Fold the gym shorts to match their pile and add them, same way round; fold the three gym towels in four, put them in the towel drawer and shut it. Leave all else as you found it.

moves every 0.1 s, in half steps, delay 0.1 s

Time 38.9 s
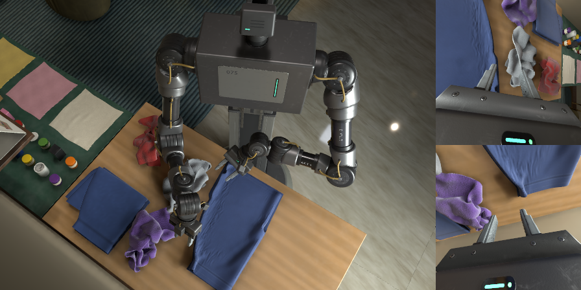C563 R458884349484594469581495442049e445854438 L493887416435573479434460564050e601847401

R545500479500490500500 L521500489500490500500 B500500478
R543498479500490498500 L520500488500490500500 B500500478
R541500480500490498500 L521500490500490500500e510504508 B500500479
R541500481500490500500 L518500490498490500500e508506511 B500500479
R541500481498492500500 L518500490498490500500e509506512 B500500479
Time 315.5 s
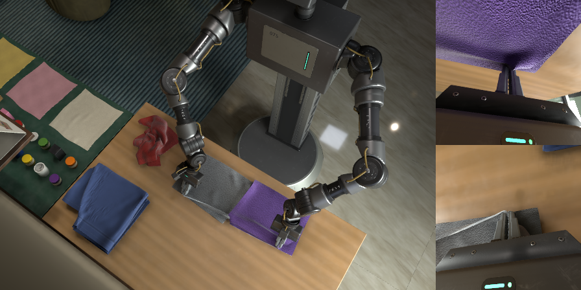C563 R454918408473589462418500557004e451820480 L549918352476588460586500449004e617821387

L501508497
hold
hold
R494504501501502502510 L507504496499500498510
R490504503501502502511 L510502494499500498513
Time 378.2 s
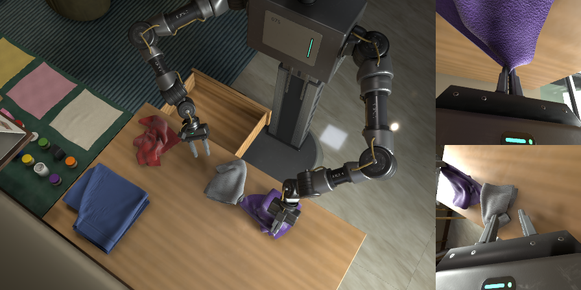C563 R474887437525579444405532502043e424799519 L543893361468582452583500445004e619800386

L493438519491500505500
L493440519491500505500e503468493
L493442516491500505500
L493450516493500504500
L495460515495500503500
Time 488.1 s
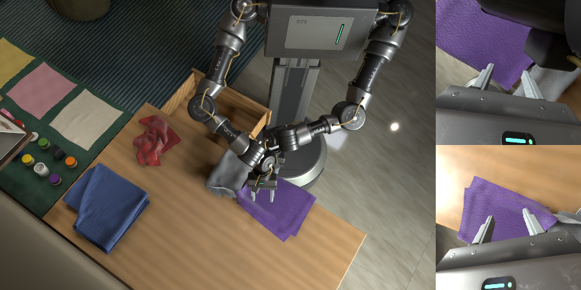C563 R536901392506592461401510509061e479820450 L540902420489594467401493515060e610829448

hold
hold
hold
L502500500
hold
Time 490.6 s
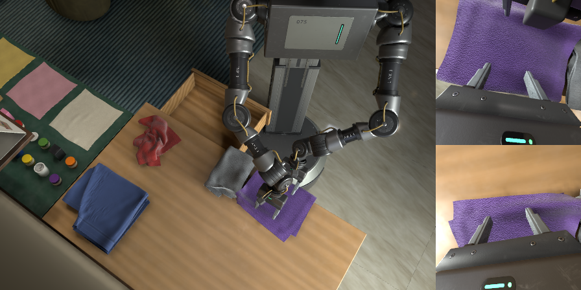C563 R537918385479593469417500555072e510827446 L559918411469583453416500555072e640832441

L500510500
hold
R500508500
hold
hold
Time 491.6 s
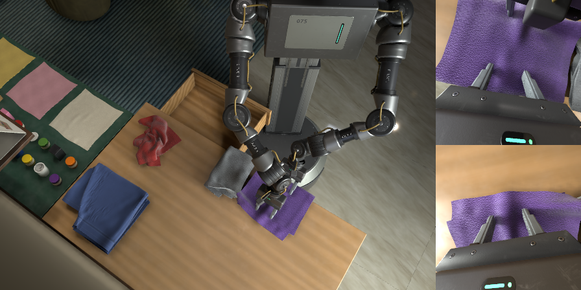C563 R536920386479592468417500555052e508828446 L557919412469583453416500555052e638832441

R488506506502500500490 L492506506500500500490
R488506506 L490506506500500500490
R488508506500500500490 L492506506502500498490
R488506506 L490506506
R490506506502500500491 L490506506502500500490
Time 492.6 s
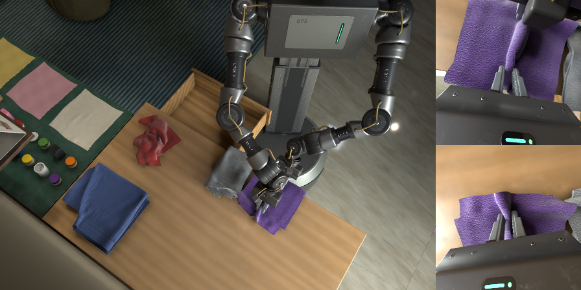C563 R532919389479593468417500555011e502828448 L553919414469582453416500555011e635834443

R488508506 L492506506
R490508504502500500494 L492508506502500498494
R494508502502500500494 L496506504502500498494
R494508502502500500495 L498506502
R494508502502500500495
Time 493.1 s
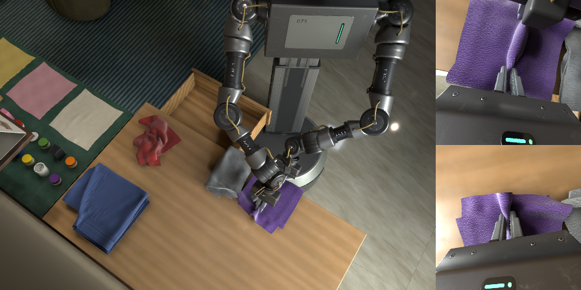C563 R531919389480593468416500555009e501828448 L552919415469583453416500555009e634834443

R494508502502500500495
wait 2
R494500502 L500500502
R494492502 L500490502
R496480500 L498480500
R496468500 L498468502500500500500e504486488
R496460502 L496460504500500502500e506482486
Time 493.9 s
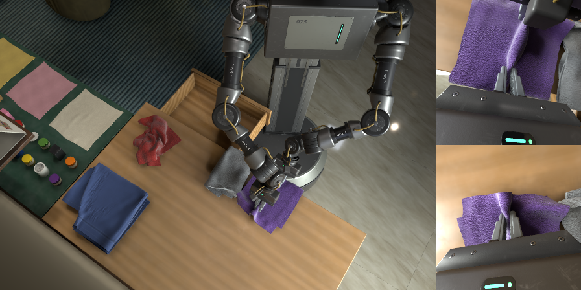C563 R531917390480593469416500555009e499827447 L552916415469583453417500555009e635833442

R494458504500502502500 L494458504
R490456506502502504500 L490458506502502502500
R484458508504502504500 L486458510502504504500
R482458510504502504500 L482458512502504504500
R480460515502502506500 L478460513502502502500
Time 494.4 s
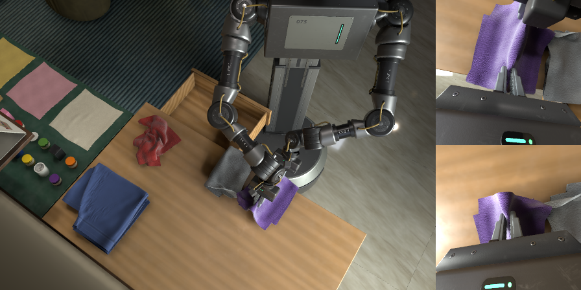C563 R528905392477593471417497556009e495823446 L549904418466583455418497557009e636830440

R478462515502504506500e490476488 L476462515504502502500e486490494
R478464515504504506500e492464484 L476464517504504504500e488488494
R478464513504504506500e495450478 L474464517504504506500e490490494
R480464515506504508500e499434472 L472466517504504506500
R478466517506504508500e503428470 L473468519504506508500
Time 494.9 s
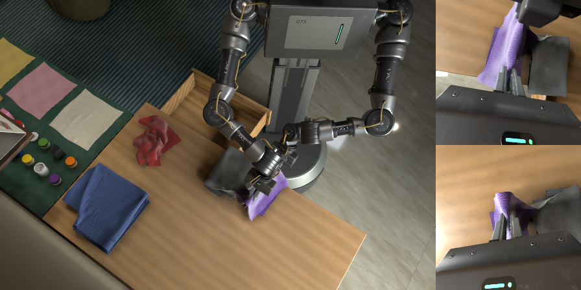C563 R522895395472592474419491558009e492812441 L542895422462583459420492559009e633827439

R474466517506504508500e503430474 L471466521504506508500
R473470519506504510500e503438480 L469470523504506508500
R473470519508504510500e506446484 L465472523504508508500
R473474519508506510500e514448484 L465478523506508510500
R471476519508508512500e516452486 L467480523506508510500
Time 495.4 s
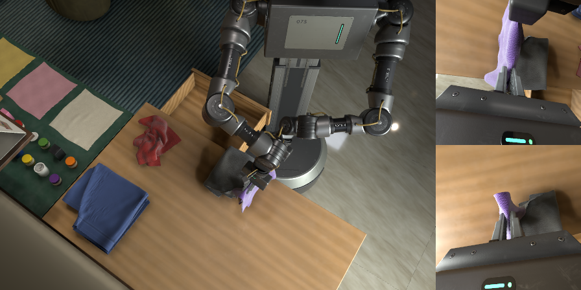C563 R516888400465591479421483559009e493797436 L535888427454581464424485563008e630826438

R471480519508506514500e520458487 L467484521506508510500
R473484519508506512500e514466492 L469486521506508510500
R478488515506504510500e514476494 L474490517506508508500
R484492510504504508500e512484496 L480494515504506506500
R490494506 L488496508502504504500
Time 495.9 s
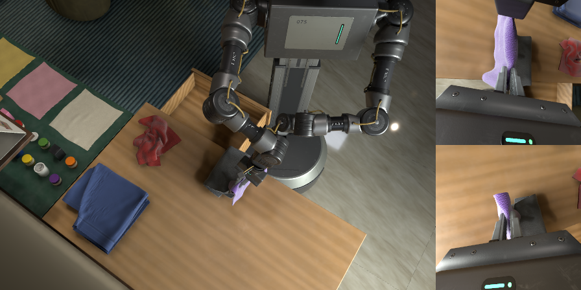C563 R509884404456589486426473562009e496788434 L527884432446579472429476566008e628826439

R496498502
hold
L502500500
hold
hold
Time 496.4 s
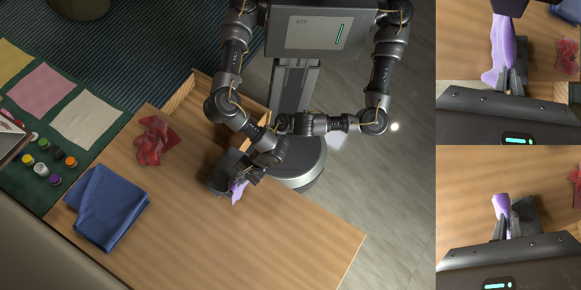C563 R508883404455588487427472562009e496788434 L526884432445579473430475567008e628826439

hold
hold
hold
hold
hold
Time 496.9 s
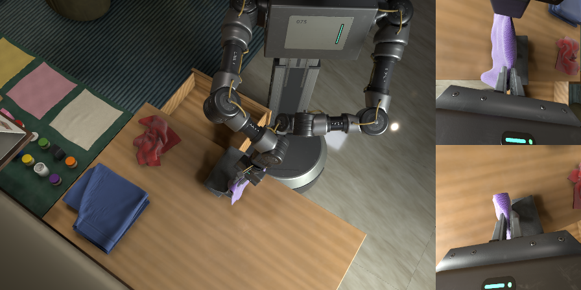C563 R508883404455588487427472562009e496788434 L526884432445579473430475567008e628826439

hold
R500506500 L500508500
R500514500e512500498 L500518500
R502522500e520498495 L502528500
R504526498502500502500e526498495 L504532500
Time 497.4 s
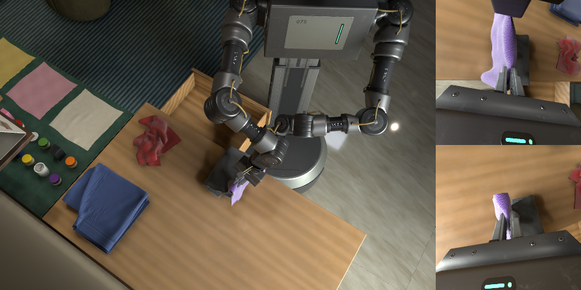C563 R508886404455588487427472562009e498788434 L526887432445579473430475567008e628827440

R506530498e530504495 L504536500
R508530496e528510497 L506532498500500502500
R510528496 L508526496
R510524494 L512520494
R514520492 L520514489
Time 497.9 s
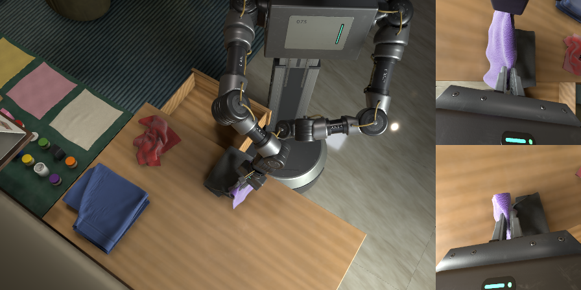C563 R511894403454588488427471562009e504791433 L528895431445579472430474567008e630831441

R518516490 L528510483
R522514487 L533508479
R524516485 L535508479
R524518485 L531510479
R522518487 L527514481
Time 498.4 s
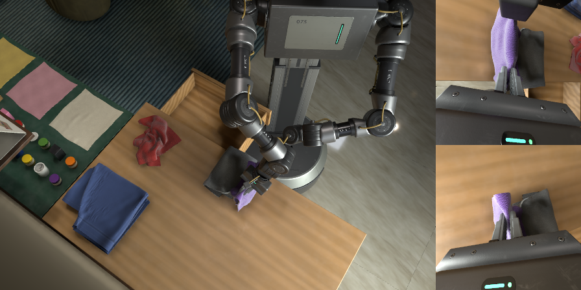C563 R516898399454588488427471562009e511796433 L536898426445579472430474567008e638831441

R520520487 L528520483e522498497
R520522487 L528522483
R522522487 L526520483
R522524487 L526522485
R522522487 L526522485
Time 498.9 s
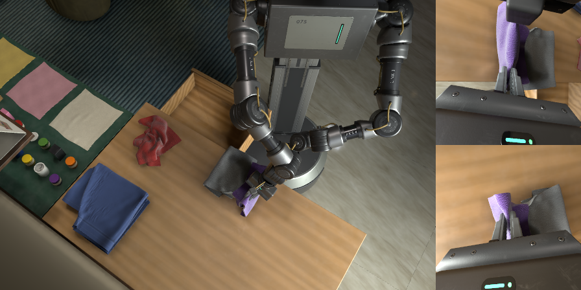C563 R521904396454588488427471562009e520802435 L543903421445579472430474567008e643832441

R520522487 L526524485
R518520488 L524524485
R520520487e532534515 L524526485
R520520487e533538519 L524524487
R520522487e539540523 L524524485
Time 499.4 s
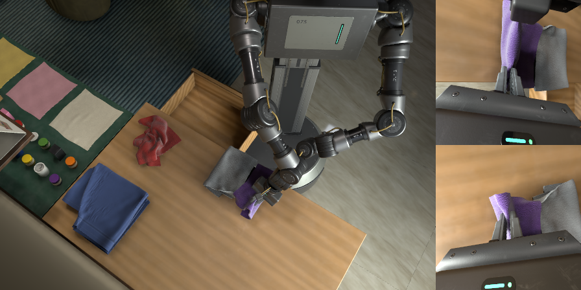C563 R527910392454588488427471562009e529810438 L549910417445579472430474567008e648834442

R522520485498500500500e545536525 L526522483500500500500
R522522487498500498500e551538529 L528522485500498498500
R516524492e567542538 L526518485498498498500
R520518487498498498500e575540544 L522518487498498496500
R524508483494498496500e547522527 L520514489
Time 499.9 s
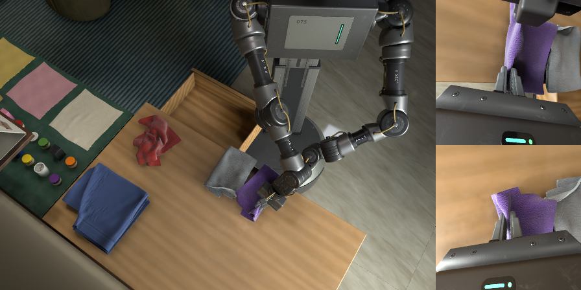C563 R531915390456589487426473562009e544821446 L555915413446579471429476566008e651835443

R518502490496498498500e510496502 L514508492
Re494490492 L508506494
L502504498
hold
hold
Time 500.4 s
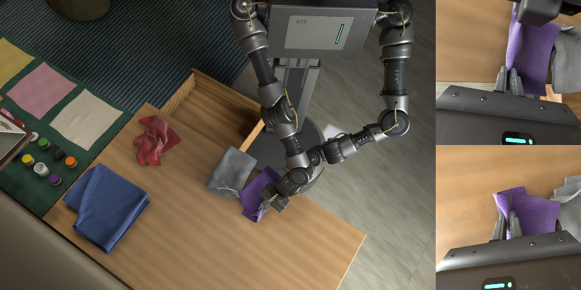C563 R534916388457589485425474561009e546820446 L557916412446579471429476566008e651835443

hold
hold
R500504500498500498510e480492491 L502500498498498496510
R504500496496498494523e457484479 L504498496496496494524
R506492494494496494500 L504494496496496494500
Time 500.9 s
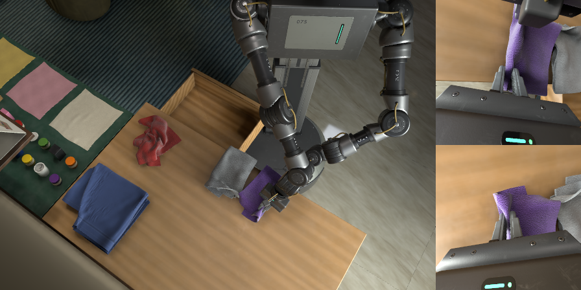C563 R534916388459590483424477561009e542819444 L557916412448580469427478565031e651835443

R506488494494496494500 L504494496496496494500
R506494498496498496500 L502496498
hold
hold
hold
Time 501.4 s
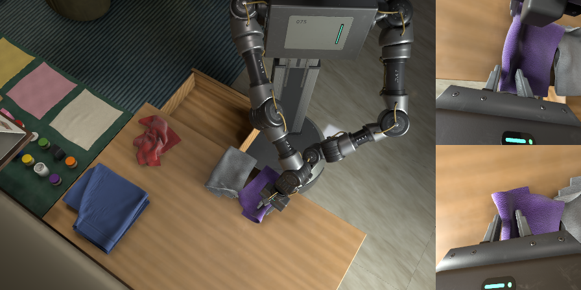C563 R535914387461590480423480561032e535815441 L558915411451581467425481564032e651834442

hold
hold
hold
R508500498498498498500 L508500496
R516500492496498496500e494504502 L514500490500498498500
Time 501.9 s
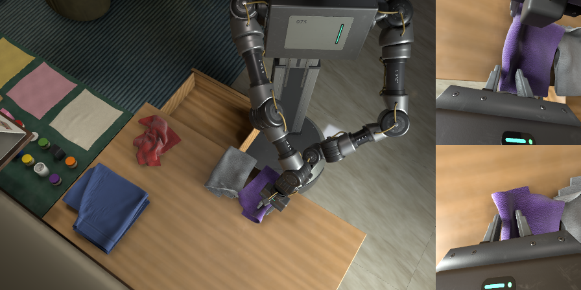C563 R536915387462590479423481560032e535815441 L558915411451581467426481564032e651834442

R522498485494496494500 L522498483498496496500
R526498483492496494503 L525496481496496494500
R527496481490494492500 L527496481496496494500e512488492
R528494485490494490507 L526496483496496494506
R518490492492496492500 L520494487496494494500
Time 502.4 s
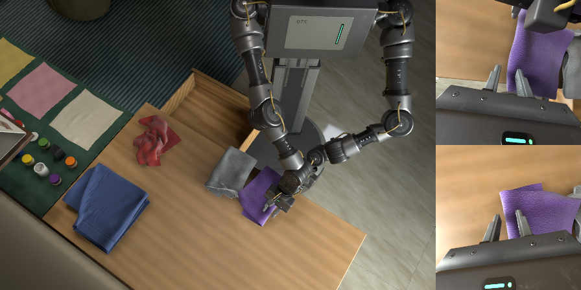C563 R542914383468590471419490558039e533814440 L565915406456582463423486562032e654832441

R510488498494496492506 L512490492498494494513
R504482500494496494500 L504482496498496496500
R502476502496498496507 L502476498498498496507
R502468504496498498500 L504470500498498496500
R502464504496498496505 L504466500498498496505
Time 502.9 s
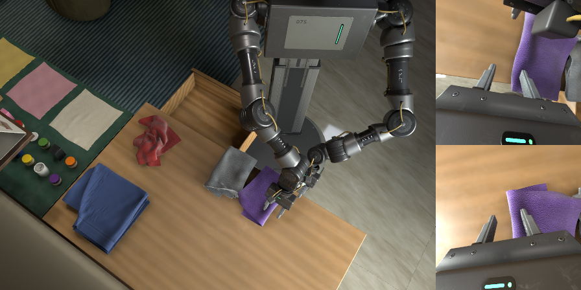C563 R544907383473590466417497556057e524809437 L567909405461583459420491559057e655830440

R500462506 L504464500498498496500
R498464504498498498503 L502464500498498498503e502480488
R498470504 L502470500498498498500
R498478502 L502480500
R500488502500500498500 L500488500
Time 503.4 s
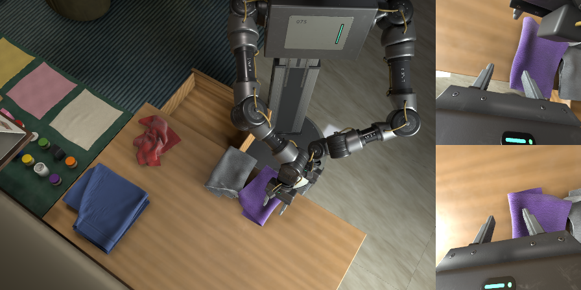C563 R543900384475590464417499555060e518802435 L567902405463583457419494558060e656826437

hold
hold
hold
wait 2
B497500496
B489500484
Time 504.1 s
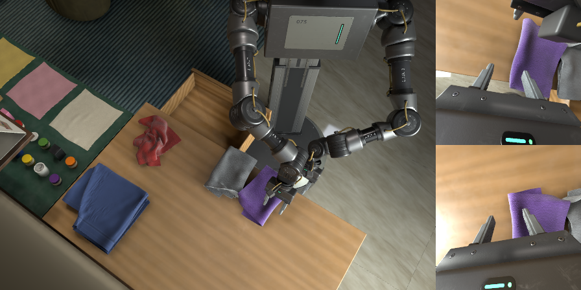C563 R544900384476590464417500555060e517802435 L567901405463583457419494558060e656826437

B477501467
R496496506 L496496506 B466502451
R493494511 B458502439
R493494511498500500500 L495494511 B453503434
B450503430
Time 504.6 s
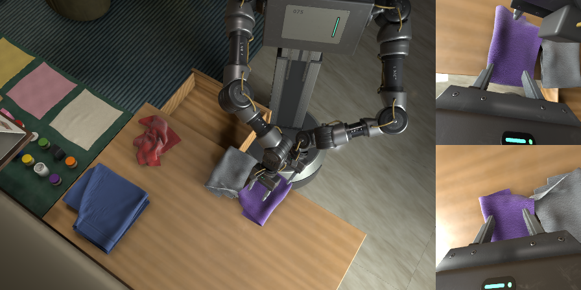C563 R522900408471590468426500567060e502802466 L548901425457583464429494570060e639826444

L502500500 B452503433
B458503441
R503500497 B466502451
B476501467
R502502495 L502502495 B488501485
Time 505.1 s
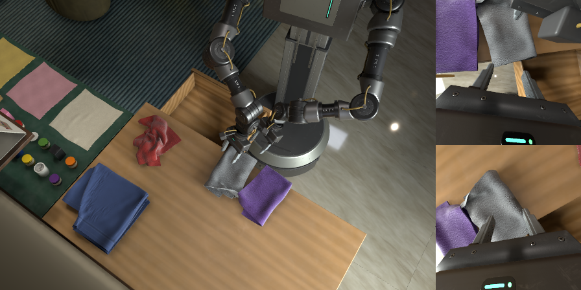C563 R497899449464590475443500582060e492802505 L527901460450583474447494584060e621826455

R505502491
hold
hold
hold
R498498505
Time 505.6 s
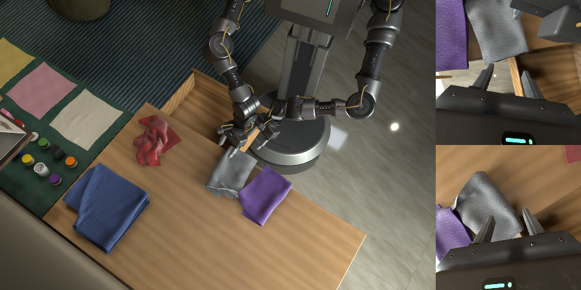C563 R497900448464590476444499583060e492802506 L527901459450583475447493585060e621826455

hold
hold
hold
R503500501497502497500 L508500494495504498500 B500500500
R506498508491506495500 L518498492489508496500
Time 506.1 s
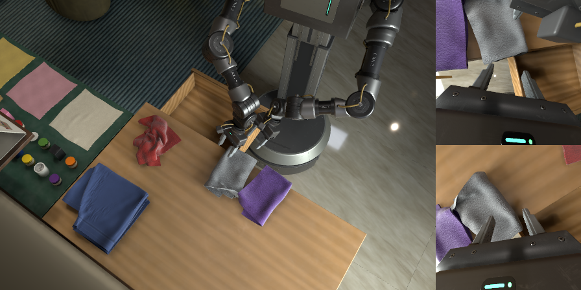C563 R497900449464590475444501583060e492802506 L527901459450583474448495585060e621826455

R508498512486508493500 L529498487484512494500
R511500515481510491500 L540500482479514492500
R514502516478512490500 L544502476474518492500
R516502517476514486500 L547502473472520491500e527476481
R516502517476516486500 L545502473471520489500
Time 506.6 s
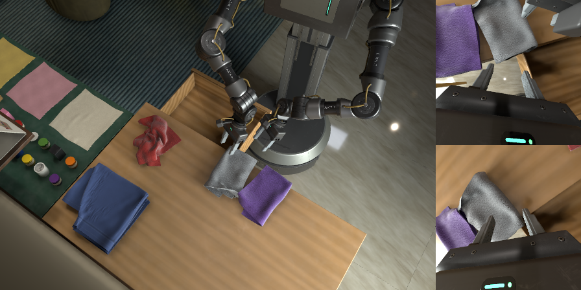C563 R501900452468587463454519586060e483804511 L537901454451580465461515591060e628822452

R514502518476516486500 L544504476471520489497
R514502518475514487500 L540504478471520489500
R514504516475514487500 L538504477471522489497
R514504516475514487500 L532504479472522491500
R513504514475514487497 L530504480472520491500
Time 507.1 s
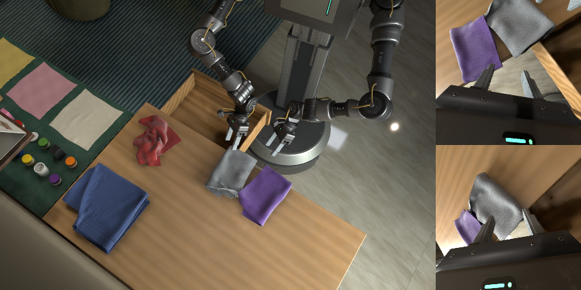C563 R504900457472581448469543585060e475809518 L547902448451574454481542589057e632817448

R515506515475514487500 L528504479471520489500
R515506515475514487500 L524506480471520489500e503494497
R517506514476514485500 L522508481471522489500e507504501
R518510512476514486500 L523510483469522490500e506510504
R523512507475516487500 L520512482470522491500e498512505
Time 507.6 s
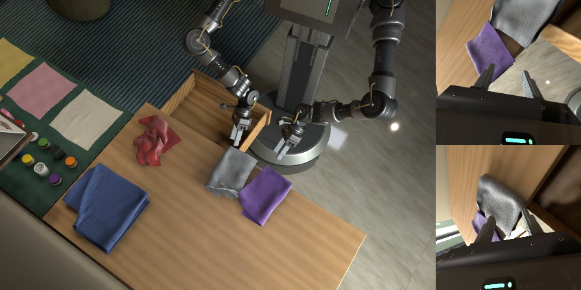C563 R508902460474572436485562577057e471814523 L553904443448567446500563578057e633815447

R527518506475516487500 L519516485472520491500e494516507
R528520505475514487500 L517516484471520489500e493520510
R529522502475514487500 L512516484471520489500e495526513
R533524501475514487500 L511520484469520490500e497530517
R533526501475514487500 L510522487470520491500e497534519
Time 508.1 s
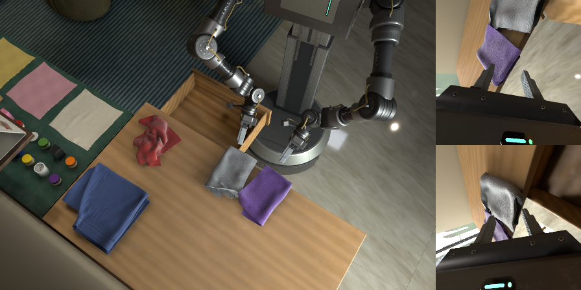C563 R515907461471560425502579562057e482818518 L557908439443557440519580557057e632821450

R533524501477514488500 L508520488474520492500e502534519
R529522500480512489500 L504518489476518491500e508532518
R522518499485508491500 L501514493482514493500e507528516
R515512500489506494500 L500510496485510496500e506522513
R509506500
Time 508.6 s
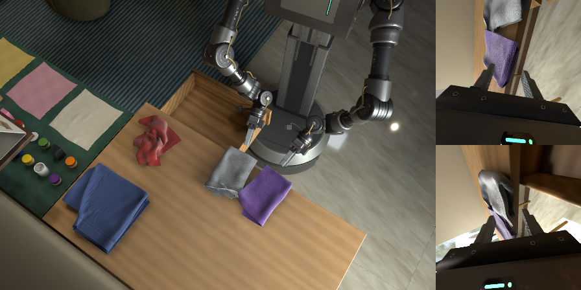C563 R522913461469548418516588546057e494825515 L559913436438548438532588535057e634828454

hold
L500500500
R500500500500500500500
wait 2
R501504497500500500503 L499504498500500500503
R501510493500500500511 L499510494500500500511e509510505
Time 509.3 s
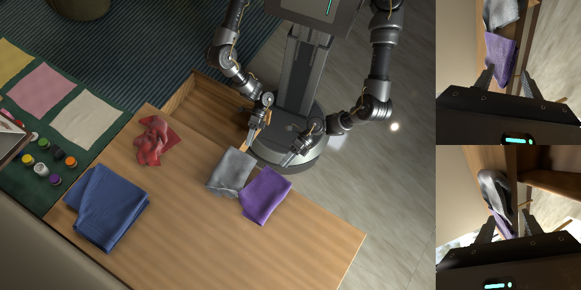C563 R523913461468547418517588544060e495825515 L559913436437547438533588533058e634829455

R501514487 L497514488e513516510
R498516481500500500508 L497516484500500500508e513516510
R495514478 L496514480e508512508
R492510477 L492512477e505510506
R491504475 L488504477e502506505
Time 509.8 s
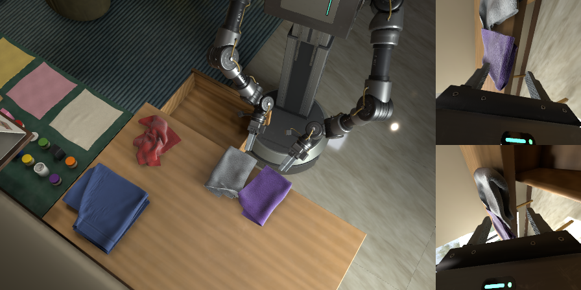C563 R522917455468547418517588544076e497828516 L557917431437547438533588533076e636833457

R489502474 L484502479e502506505
R487502475 L483500477e504508505
R487500475 L484500474e505510506
R487500475 L485500476e502508505
R488498477 L486500478e499508507
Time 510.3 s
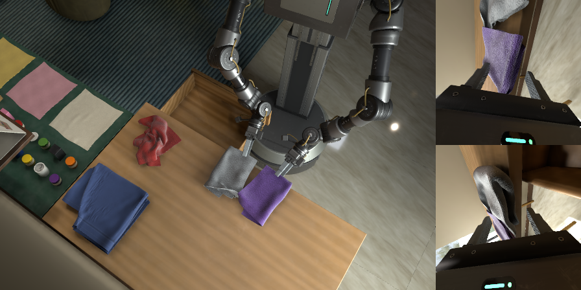C563 R518917448468547418517588544076e497828516 L553918424437547438533588533076e637835459

R490500483 L487500482e500506504
R492498488 L492498486e500506504
R495500494 L495500494e502504504
hold
R500500500
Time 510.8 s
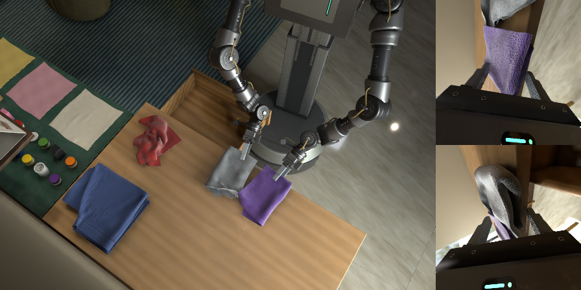C563 R517917446468547418517588544076e497828517 L551917422437547438533588533076e637836460

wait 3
R499498498 L497496499499498498500
R498494496 L497494497
R497490497 L497488497
R497486499 L499484498
R500480500 L499480498
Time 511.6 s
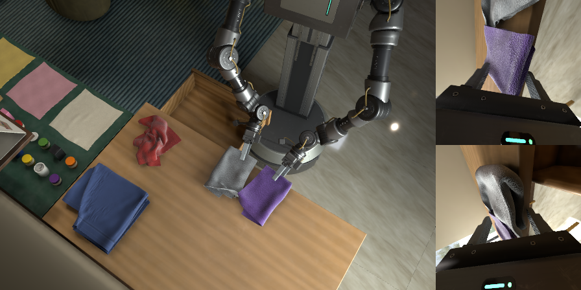C563 R516916446468547418517588544076e496827516 L551915421438547437534588533076e637835459

R502476499 L500476500
R499476498 L502476499
R497480499 L499480498
R497488497 L497488497
R496494495 L496492495
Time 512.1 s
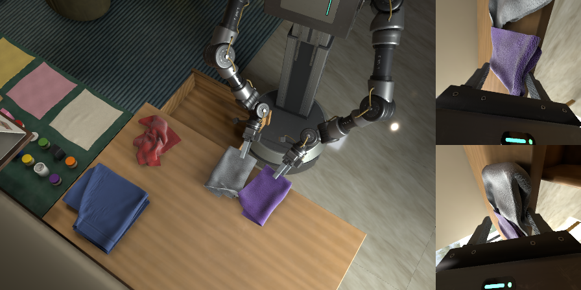C563 R516911445468547418517588544076e493824515 L551911421438547437534588533076e639832456

R494496492 L498496495
R492498488 L494498492
R492498486 L494500492
R493500490 L495500494
hold
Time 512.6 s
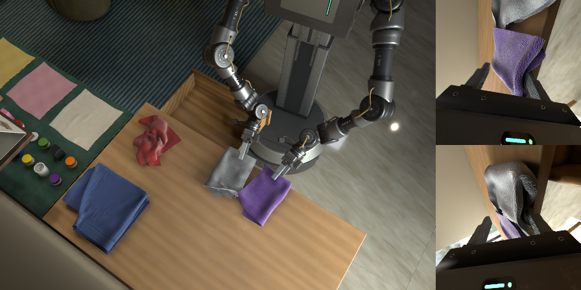C563 R514910442468547418517588544076e492823515 L549910419438547437534588533076e638831456

hold
hold
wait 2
R501506502499500498488 L501506502500500500488
R502510504499500498476 L503510503500500500476
R502512505 L504512505
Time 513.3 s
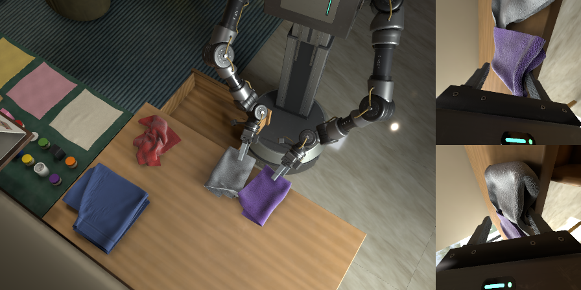C563 R514911443468547418518588544076e493824515 L549911419438547437534588533070e638832457

R502512505498500501465 L504512505500500500478
R502514505 L504514505
R502514505500500500482 L504514505500500500488
R501514506 L504512505
R502512505500500500490 L503512503500500500490
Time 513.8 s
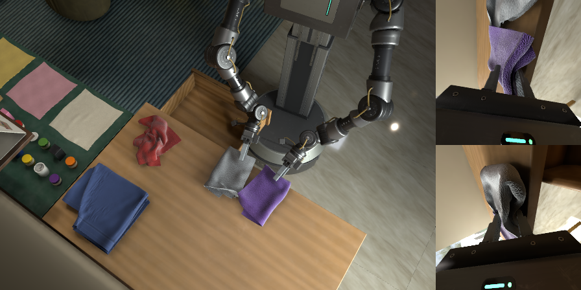C563 R515914444468547417517588543028e495827516 L551914421438547437534588533028e638834458

R502512505 L503512503
R502510504500500500492 L503510503500500500491
R502510504e501514508 L503510503
R502508504500500500494e499516512 L503508503500500500494
R500508504500500500494e498514510 L502506504500500500494
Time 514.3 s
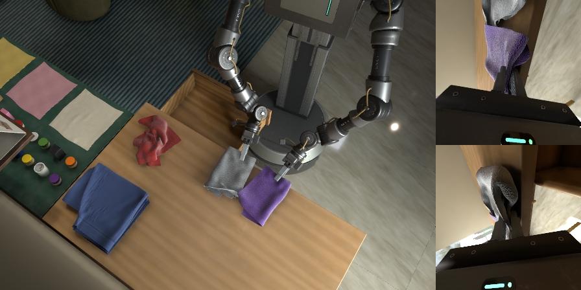C563 R516917445468547418517588543010e496830518 L552917421438547438534588533010e637836460

R499504503500500500495e499508507 L501504502500500500495
R500502500500500500495e498506505 L500502500500500500495
R500500500500500500495e499502503
hold
hold
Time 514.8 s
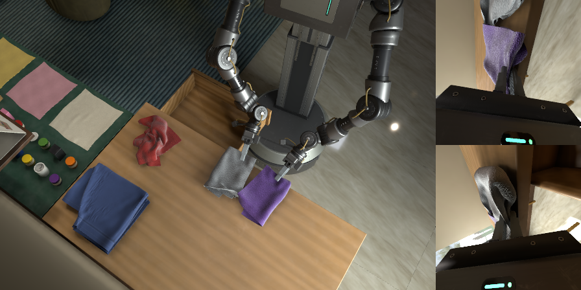C563 R516918445468547417517588543009e495831519 L552918422438547437533588533009e637837460

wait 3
R499492498502500499500 L498492501502500499500
R499482498504500498500 L497482499503500497500
R497470497505500498500 L497472497505500496500e506468475
R499464498506500495500 L497464499506500495500
R498456496506500495500 L495456498509500496500
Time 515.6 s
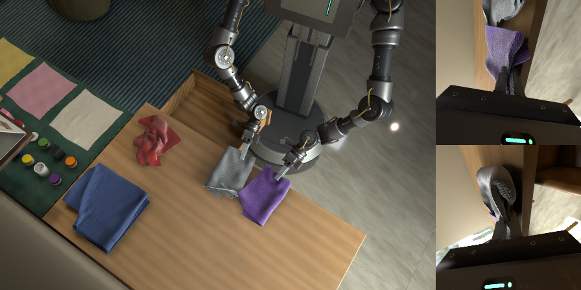C563 R515913445469550419519587546009e490827518 L551913421439550439536586536009e639831456

R498452496508500494500 L495452498510500493500
R498450495510500493500 L497452497512500492500
R498450496514500492500 L497450497514498492500
R498450496515500489500 L495450498513498490500e508450474
R498450495515500489500 L494450496515498489500e505450476
